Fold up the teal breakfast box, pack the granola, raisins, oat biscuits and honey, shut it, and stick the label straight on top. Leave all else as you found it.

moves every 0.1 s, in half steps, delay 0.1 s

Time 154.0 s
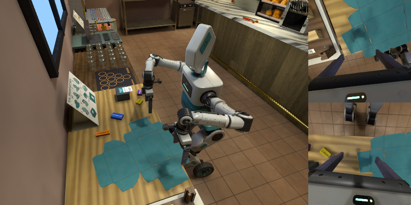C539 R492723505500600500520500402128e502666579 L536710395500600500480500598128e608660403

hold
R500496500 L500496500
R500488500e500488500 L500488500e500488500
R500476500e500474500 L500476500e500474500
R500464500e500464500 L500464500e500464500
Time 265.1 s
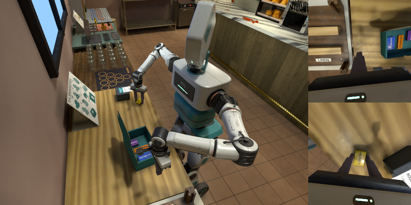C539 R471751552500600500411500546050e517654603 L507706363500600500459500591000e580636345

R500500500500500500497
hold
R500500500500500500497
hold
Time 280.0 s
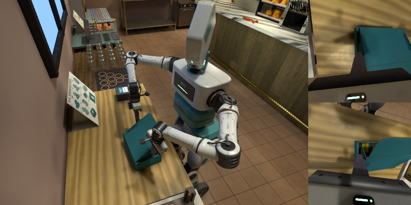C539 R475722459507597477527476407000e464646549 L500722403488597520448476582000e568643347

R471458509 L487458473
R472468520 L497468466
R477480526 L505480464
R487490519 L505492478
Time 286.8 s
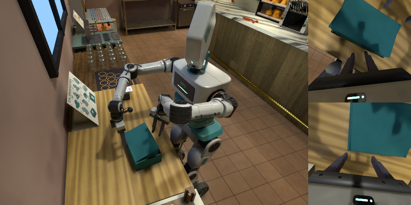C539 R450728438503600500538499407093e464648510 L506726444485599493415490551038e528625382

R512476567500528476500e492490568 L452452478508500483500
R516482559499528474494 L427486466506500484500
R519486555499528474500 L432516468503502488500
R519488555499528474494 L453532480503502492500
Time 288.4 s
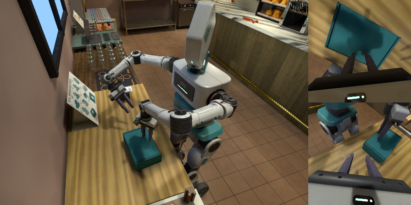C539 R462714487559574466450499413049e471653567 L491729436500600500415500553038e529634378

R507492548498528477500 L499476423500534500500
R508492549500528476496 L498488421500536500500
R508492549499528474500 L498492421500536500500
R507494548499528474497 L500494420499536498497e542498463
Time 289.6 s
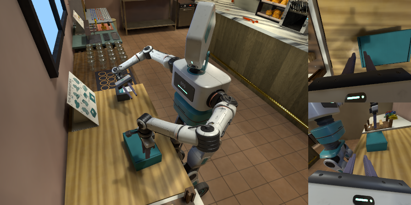C539 R465710520555537425417538458031e494655592 L491720399500600500460500591031e550633357

R499500549498528477500
R497500550497528475500
R496502548499528474500
R496504548500528476500
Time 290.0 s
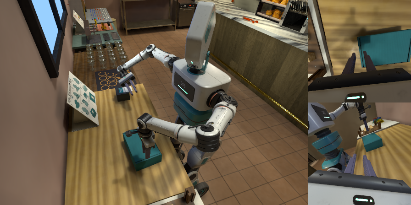C539 R465710531543526414419553476027e500653596 L491720399500600500459500591031e550633357

R496504548500528476500
R496504548497528475500
R494504549497528475500
R494506549500528476500
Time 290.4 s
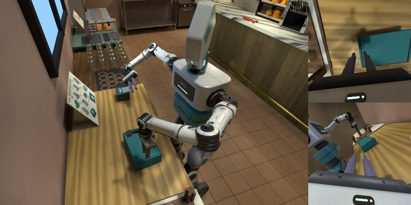C539 R464711541527519406427568492027e504652598 L491720399500600500459500591031e550633357

R495506551500528476500
R493508552500528476500
R492508550500528476500
R492508550497528475500
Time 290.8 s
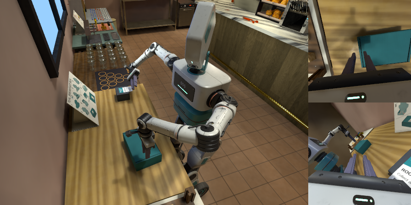C539 R463712553509515402440580506027e507650600 L491720399500600500459500591031e550633357

R491512551497528475500
R490514549500528476500
R490514549500528476500
R491516551500528476500
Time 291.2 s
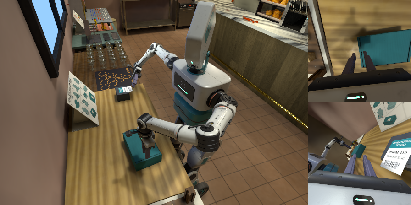C539 R461714564490513401459590516027e508650600 L491720399500600500459500591031e550633357

R489518552497528475500
R489518552497528475500
R489518552500528476500
R489518552500528476500
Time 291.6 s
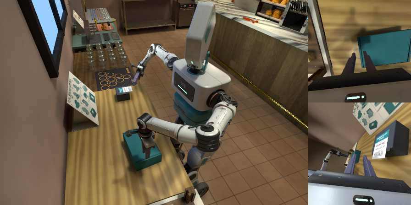C539 R458718575472515405481596521027e507651600 L491720399500600500459500591031e550633357

R491518551500528476500
R490518549500528476500
R491516542500522480500
R495512531500516487500
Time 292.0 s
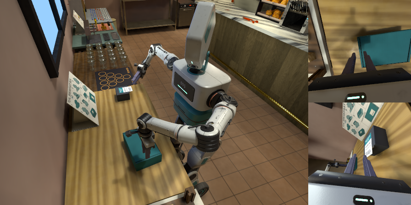C539 R456722587456522413504597522027e508652600 L491720399500600500459500591031e550633357

R496506515499508494500
R500502504
hold
hold
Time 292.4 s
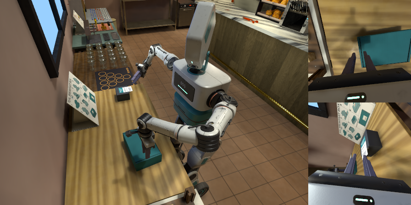C539 R455723591451524416512597521027e507652600 L491720399500600500459500591031e550633357

hold
R496516502498500501500
R495532504496500502500
R494540501495498503500e483576482
R491538495493498503496e499576483
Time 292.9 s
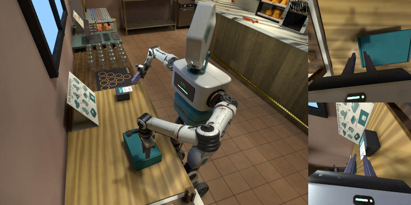C539 R455727591451523416511597520027e504658598 L491720399500600500459500591031e550633357

R488528484495500503500
R481510469496500502493
R480492467
R487490473498500501500
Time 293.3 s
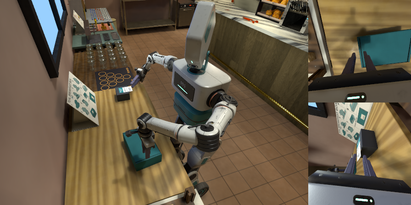C539 R452732588452518414509598516020e503667596 L491720399500600500459500591031e550633357

R493492486
hold
hold
R501500502500500500480
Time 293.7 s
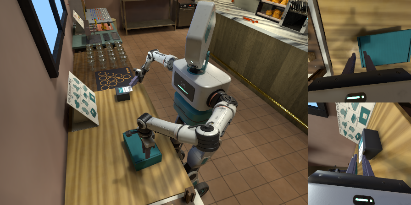C539 R450731584452517414508599515020e503663596 L491720399500600500459500591031e550633357

hold
hold
hold
hold
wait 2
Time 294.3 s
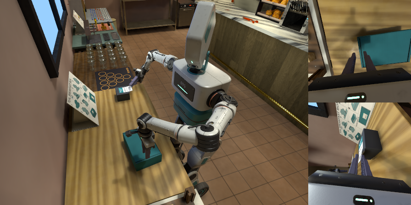C539 R450731584452517414509598515003e503663596 L491720399500600500459500591031e550633357

R499500498
hold
hold
R499486498
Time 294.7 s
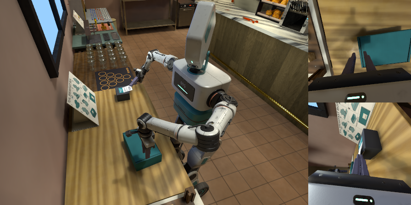C539 R450731584451517414509599515000e503663597 L491720399500600500459500591031e550633357

R499470498
R499462498
R501460502
R503450507
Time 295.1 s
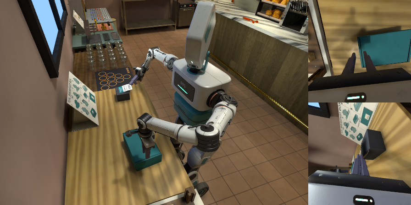C539 R450726584452517414508599515000e504657598 L491720399500600500459500591031e550633357

R510440507
R517440481
R525450444498498501500
R527470417498496501500
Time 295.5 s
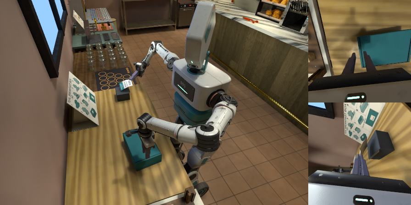C539 R452714583451517414509598515000e510644601 L491720399500600500459500591031e550633357

R525492402498496501500
R524502396498496501500
R524502396498496501500
R524502396498496501500
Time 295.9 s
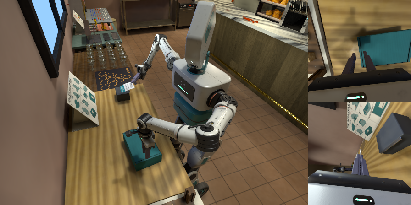C539 R457710563453516413507599514000e516632601 L491720399500600500459500591031e550633357

R524504396498496501500
R525504398498496501500
R525502398
R524502396498496501500
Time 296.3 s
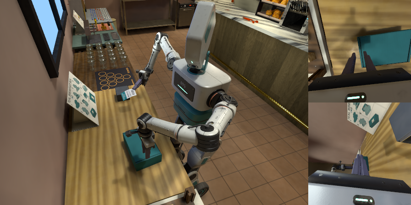C539 R463710540455514412506599513000e518630601 L491720399500600500459500591031e550633357

R524502396
R525504398498496501500
R525502398
R525502398498496501500
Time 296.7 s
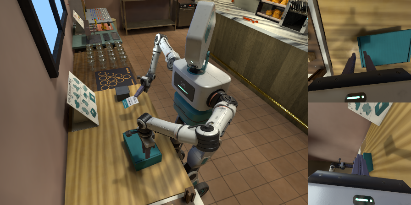C539 R468711517457513411505599512000e516634602 L491720399500600500459500591031e550633357

R525502398
R523502399498496501500
R525502398
R524502396498498501500
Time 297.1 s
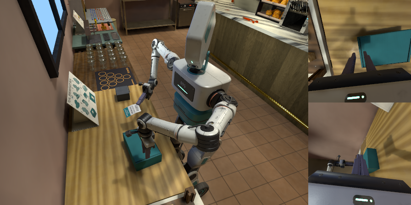C539 R473711494459511409504599510000e509645601 L491720399500600500459500591031e550633357

R525504398498496501500
R523504399
R525504398498498501500
R530512400496498502500
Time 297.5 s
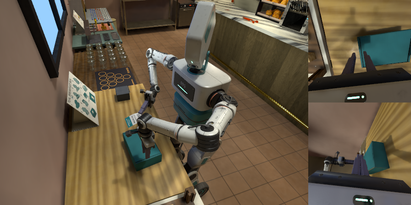C539 R479712471461509408503600508000e498662594 L491720399500600500459500591031e550633357

R532518403495498503500
R535524409493500503500
R535528415493500503500e481588416
R530524433495500503500e489566430
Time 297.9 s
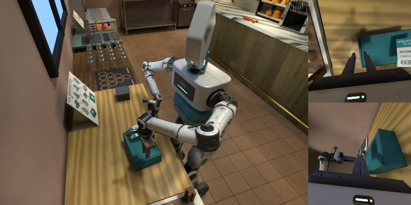C539 R486715449462504408501600504000e490685578 L491720399500600500459500591031e550633357

R522514452496500502500
R513508476498500501500
hold
hold
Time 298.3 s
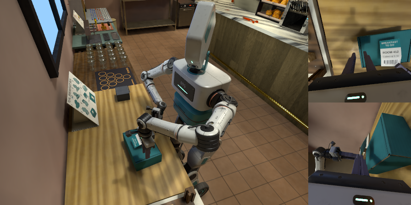C539 R491719438462500408500600500000e489696566 L491720399500600500459500591031e550633357

hold
hold
R498510501 L490500516
R499520503 L477502535
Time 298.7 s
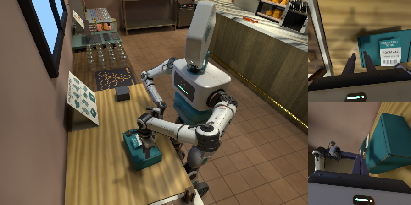C539 R491719438462500408500600500000e489695566 L491720399500600500459500591031e550633357

R500524504502502499500 L466502554
R499524503504502498500 L459504568498500501500
R498524501507502497500 L453504575499500503500
R501522502511500495500 L453506575e445502557
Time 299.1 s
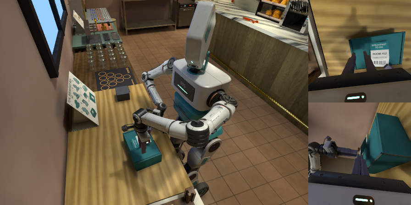C539 R490724439461502408500600502000e490697566 L484721410500600499459501591031e540634364

R501512502 L458518566499500503500e451504556
L466530554
L480538532
L492540511
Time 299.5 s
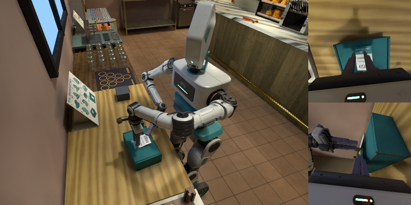C539 R490727439461507408503600506000e490697566 L475725424499600498459501591031e529636377

L498532501
L500522500
R500500500 L500518500
R500500500500500500515 L502516499
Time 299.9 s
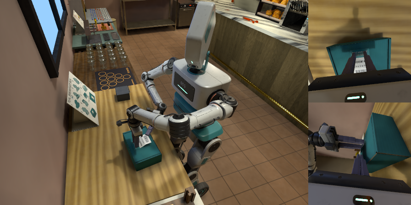C539 R490727439461507408503600506000e490696566 L474732426498600499459501591031e527640378

hold
R502500499
L501512497500500500500
hold
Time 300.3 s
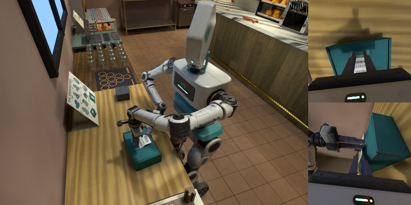C539 R491727439461507408503600506015e490697566 L474732426498600499459500591031e527640378

hold
R504500514
R512500530
R514502540
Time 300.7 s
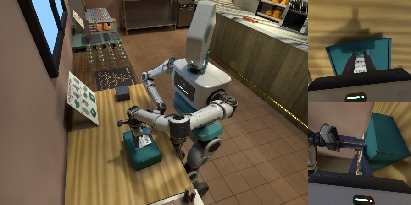C539 R491727440461507408502600506015e490696567 L474732426497600499459500591031e527640378

R519500544 L499510494
R497490541502502499500 L505496497
R480480542505500497504 L516482501
R468472555507500497500 L533480513
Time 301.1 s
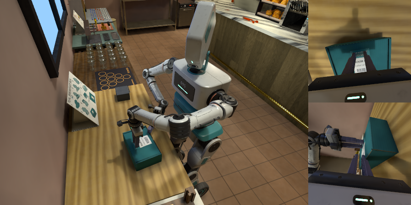C539 R493726448461508408503600507015e492692574 L474732426498600499459500591031e527640378

R462466564507500497519 L544492519
R460468570507500497500 L534516515
R458470571507500497518 L517530508
R460474570507500497500 L506524504
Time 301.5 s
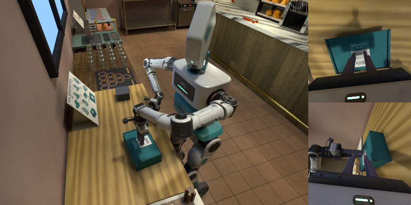C539 R485719462461514409506599513034e494674587 L482731429497600499459500591031e529638376

R462476564507500497508 L504510503
R468482550505500497500 L509496505
R479488534 L517480508
R491494518 L531478514
